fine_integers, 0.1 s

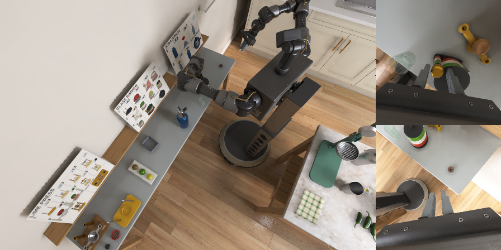R 459 -253 1044, 17 39 -91, 91 -41 0, 15. L 531 174 911, 0 -1 -100, 73 -68 0, 41. Base. Camera -133 793 2250, 32 -22 -92, -69 -72 -7
45863,-25283,104431,-23959,-15576,-5317,1500,53091,17392,91102,28743,12584,-72,4104,0,0,0

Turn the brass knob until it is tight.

45862,-25277,104408,-23961,-15574,-5314,1500,52982,17451,91024,23923,20363,-98,4104,-17,0,-1
